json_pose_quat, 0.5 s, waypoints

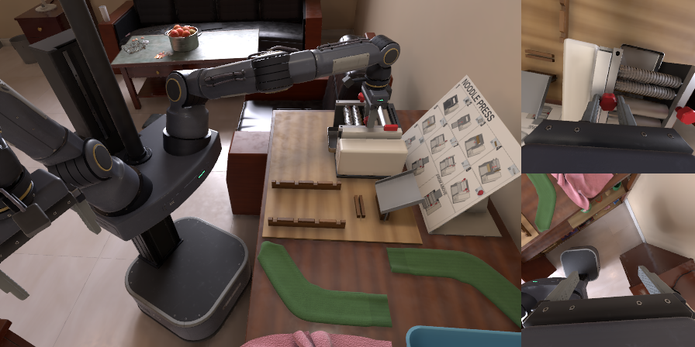R 363 -406 394, 0 0 -100, 0 -100 0, 110. L 584 433 172, 1 0 -100, -53 85 -1, 30. Base. Camera 766 -461 786, -41 59 -69, 85 52 -6
{"right": {"position": [0.363, -0.406, 0.394], "rotation": [0.001, -1.000, 0.000, 0.001], "gripper": 0.110}, "left": {"position": [0.584, 0.433, 0.172], "rotation": [0.003, -0.274, 0.962, -0.003], "gripper": 0.030}, "base": [0.000, 0.000, 0.000]}

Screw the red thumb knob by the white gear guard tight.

{"right": {"rotation": [0.000, -1.000, 0.000, 0.001]}, "left": {"position": [0.584, 0.432, 0.173], "rotation": [0.002, -0.216, 0.976, -0.004], "gripper": 0.023}, "base": [0.000, 0.000, -0.001]}
